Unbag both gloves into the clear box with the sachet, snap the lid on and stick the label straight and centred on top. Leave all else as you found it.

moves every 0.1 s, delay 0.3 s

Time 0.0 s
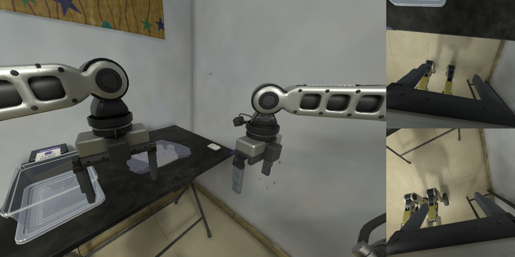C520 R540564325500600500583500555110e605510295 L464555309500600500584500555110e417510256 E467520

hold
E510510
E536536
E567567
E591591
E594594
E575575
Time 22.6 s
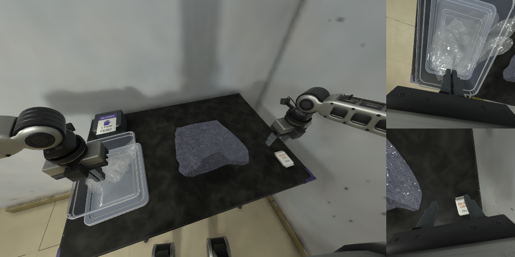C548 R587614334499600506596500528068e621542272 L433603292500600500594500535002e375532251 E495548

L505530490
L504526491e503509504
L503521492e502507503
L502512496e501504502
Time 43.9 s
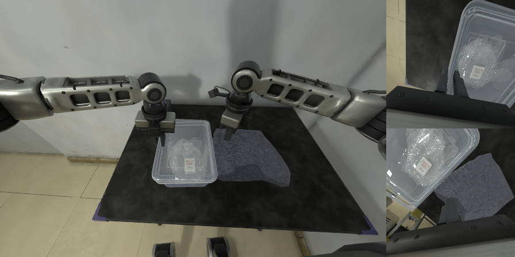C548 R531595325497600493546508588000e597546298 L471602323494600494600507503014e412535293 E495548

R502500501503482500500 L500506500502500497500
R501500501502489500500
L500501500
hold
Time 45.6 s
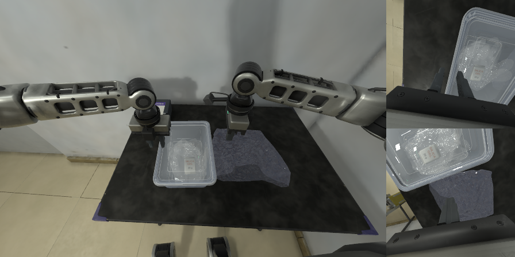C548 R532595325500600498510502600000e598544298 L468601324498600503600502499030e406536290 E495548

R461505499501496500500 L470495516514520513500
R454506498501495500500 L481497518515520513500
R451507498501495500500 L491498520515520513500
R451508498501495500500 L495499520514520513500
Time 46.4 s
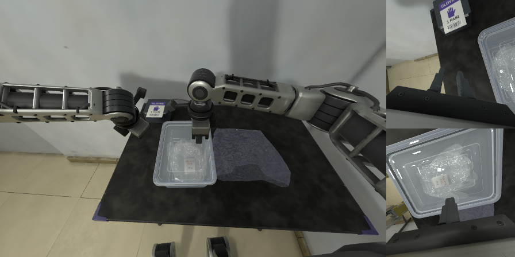C548 R504598324500600500499500600000e576547308 L448595337478585547578544456030e397527283 E495548

R492518500 L504499520514520512500e501501501
R497518500e498505498 L507499520515520513503e503502503
R500517500e500501499 L510499520515520513500e504504503
R501520499e501507497 L511500520514520512503e503506503
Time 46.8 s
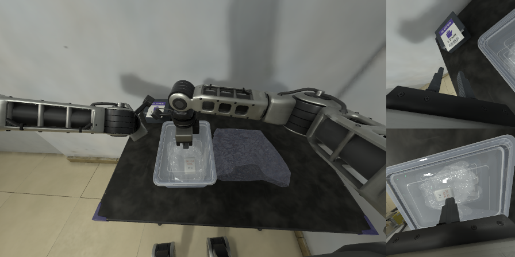C548 R494606324501600499498501600000e565551309 L448595345482569570553567448034e397528283 E495548

R501521499 L512501521514520512500e503507502
R501520499 L512501520514520512500e501511500
R501516499 L510501517512517511500e495516495
R501510499 L507501514510514508500e495517494
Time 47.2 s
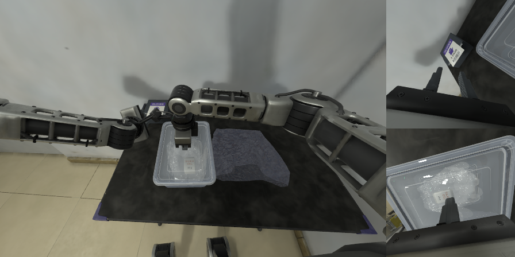C547 R493608325500600501498499600000e564551310 L452595354494549587523585453040e398530285 E495548

R501506499 L503500509506508504500e497510496
R501502499 L501499503502503501503
L500499501
hold
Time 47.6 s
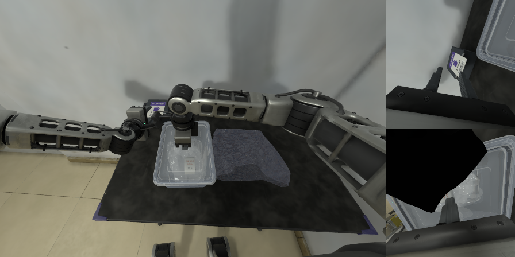C548 R494607324500600500498500600000e564551309 L456595360509535593501594465040e397535284 E495548

hold
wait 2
R501490499 L499507503
R502478500 L497514506500500500497
R509474504 L496519509
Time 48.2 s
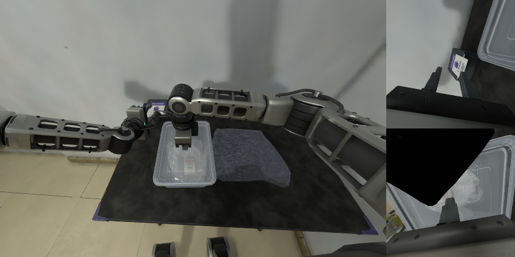C548 R494607324500600500498500600000e564551309 L457595360510534594500594466043e397536283 E495548

R519478507 L496521511
R529477511 L497520513
R534473513 L498517514
R535471513 L499513515
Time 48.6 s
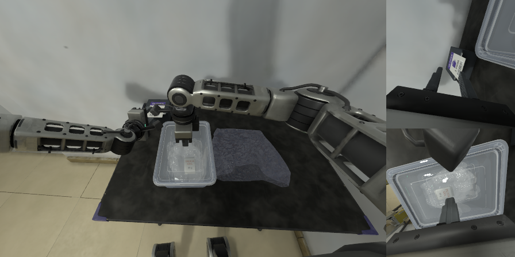C548 R495600324500600500498500600000e566548310 L455599363509534594500594466040e398539284 E495548

R534472512 L501509514
R530476511 L501506512e509501506
R524481509 L501504509
R513489505 L500502506
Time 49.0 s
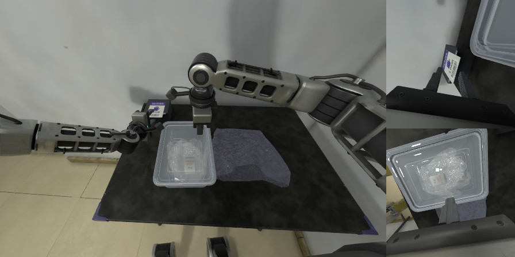C548 R508589329500600500498500600000e577543308 L454607369510534594500594466040e402544285 E495548

R505497502
hold
R500500500
L500500500500500500460
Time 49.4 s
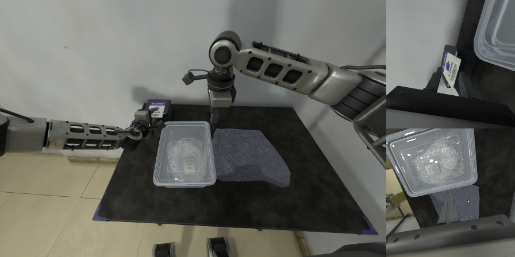C548 R518581333500600500498500600000e584539307 L455609373510534594500594466040e405545287 E495548

hold
hold
hold
hold
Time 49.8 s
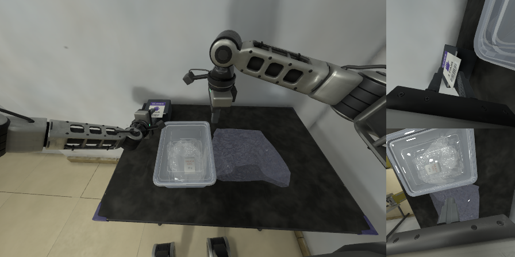C548 R519581333500600500498500600000e584539307 L455609373510534594500594466019e405545287 E495548

hold
L500493501
L500484503
L500476504
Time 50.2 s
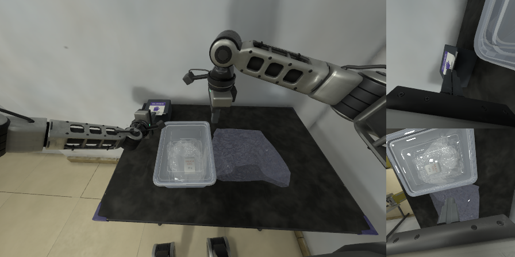C548 R519581333500600500498500600000e584539307 L455609373510534594500594466000e405545287 E495548

L500473504
L502468501e494476500
L505466497
L511466487
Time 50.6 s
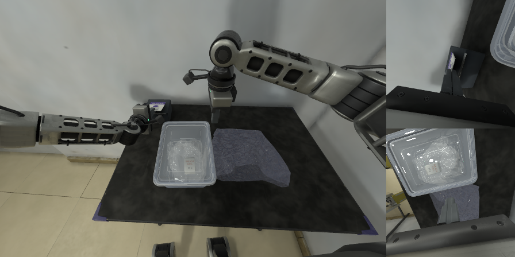C548 R519581333500600500498500600000e584539307 L455602374510534594500594466000e403542287 E495548

L518470477
L524478467499500500500
L529488461498500500500e506491505
L531495457496499500500
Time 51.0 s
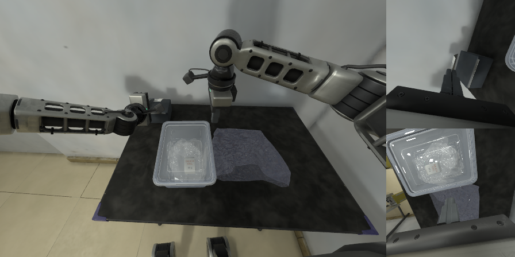C548 R519581333500600499498501600000e584539307 L458587370510534594500594466000e401532287 E495548

L532499456495499500500
L533502455494499500500e521502514
L533503455493499500500
L532502456493499500500
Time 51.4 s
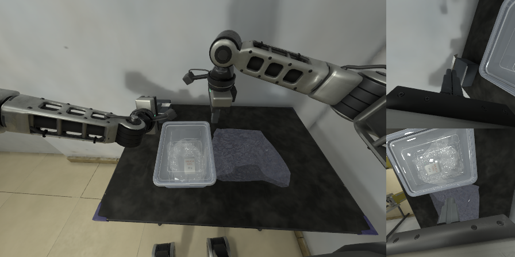C548 R519581333500600500498500600000e584539307 L470583354509538592500592462000e402528288 E495548

L531504457494498500500
L528506461496499500500
L525508466497499500500e533513512
L519509473
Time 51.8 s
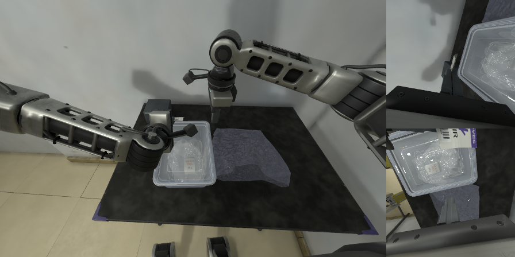C548 R519581333500600500498500600000e584539307 L484583335508547588501588453000e412530294 E495548

L514509480
L508505489
hold
hold
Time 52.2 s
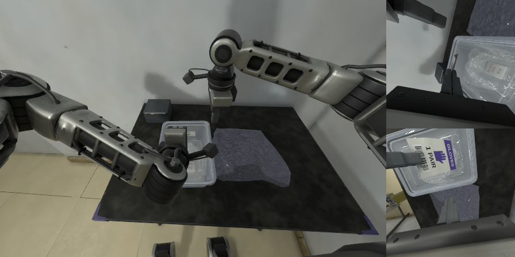C548 R519581333500600500498500600000e584538307 L494586321507550586502587450000e425535299 E495548

hold
R491507502 L498506500
R481514505e485503505 L497512499
R473520507 L498516495498501500500
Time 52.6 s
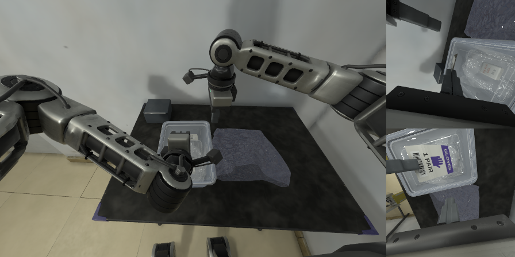C548 R519581333500600500498500600000e584538307 L495587319507550586502587450000e428538299 E495548

R469522507 L500516491496501500500
R468525505 L500516491494500500500
R470526503 L500515492493500500500
R475528498 L500514494493500500500
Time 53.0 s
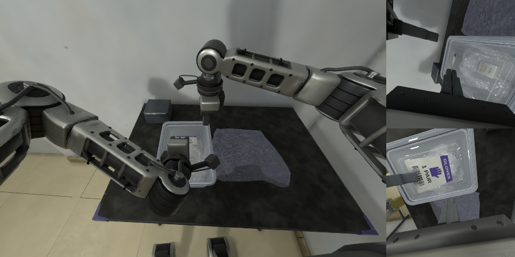C548 R510587335500600499498501600000e578540309 L494593318507551586501586449000e428540299 E495548

R480527493 L500513496494500500500
R485524491 L500512498495500500500
R489520492 L500510499496500500500
R494517495 L500506500
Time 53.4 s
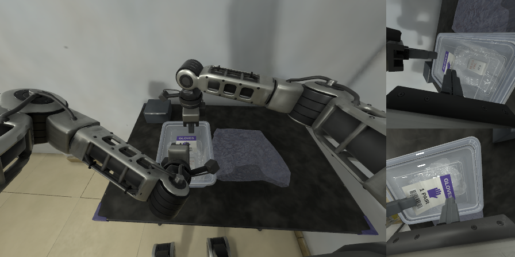C548 R498599335500600499498501600000e566545310 L494599315507559580501580441000e428544298 E495548

R499514498 L500502500499500500516
R501508500 L500500500500500500500
hold
hold
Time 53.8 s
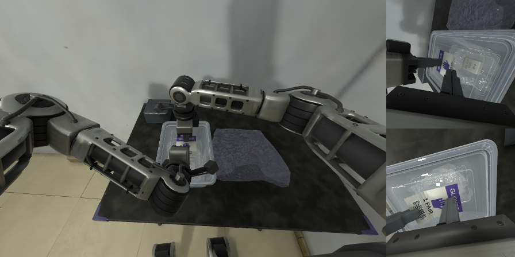C548 R494607332500600500498500600000e562550309 L494602315507563578501578437000e427545298 E495548

L500499498
L500495493
L497491489
L489489487e494493500
